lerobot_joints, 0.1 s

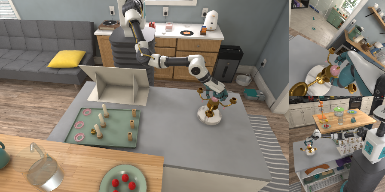R joints 23 48 73 43 -56 1, 531 -599 161, 13 -3 -99, 96 -25 14, 51, tips 15 14 124, 24 80 126, 6 79 125, -10 41 65, -21 39 59. Torso joints 462. Base. Camera 239 -1310 798, -11 73 -68, 99 12 -3
{"j1.pos": 23.5, "j2.pos": 48.1, "j3.pos": 72.5, "j4.pos": 43.1, "j5.pos": -56.3, "j6.pos": 1.4, "grip.pos": 53, "thumb_x.pos": 14.8, "thumb_y.pos": 14.1, "thumb_z.pos": 124.2, "index_x.pos": 24.0, "index_y.pos": 79.9, "index_z.pos": 125.6, "middle_x.pos": 6.3, "middle_y.pos": 79.5, "middle_z.pos": 125.1, "ring_x.pos": -10.1, "ring_y.pos": 41.0, "ring_z.pos": 64.6, "little_x.pos": -21.5, "little_y.pos": 39.2, "little_z.pos": 59.1, "t1.pos": 462.0, "forward.pos": 0.0, "left.pos": 0.0, "turn_left.pos": 0.0}

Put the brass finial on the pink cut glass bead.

{"j1.pos": 23.8, "j2.pos": 49.3, "j3.pos": 75.4, "j4.pos": 41.7, "j5.pos": -59.2, "j6.pos": 4.7, "grip.pos": 53, "thumb_x.pos": 14.9, "thumb_y.pos": 13.3, "thumb_z.pos": 124.2, "index_x.pos": 24.0, "index_y.pos": 80.3, "index_z.pos": 125.6, "middle_x.pos": 6.4, "middle_y.pos": 79.3, "middle_z.pos": 125.1, "ring_x.pos": -10.2, "ring_y.pos": 40.9, "ring_z.pos": 65.3, "little_x.pos": -21.5, "little_y.pos": 39.6, "little_z.pos": 58.7, "t1.pos": 462.1, "forward.pos": 0.2, "left.pos": 0.1, "turn_left.pos": 0.0}
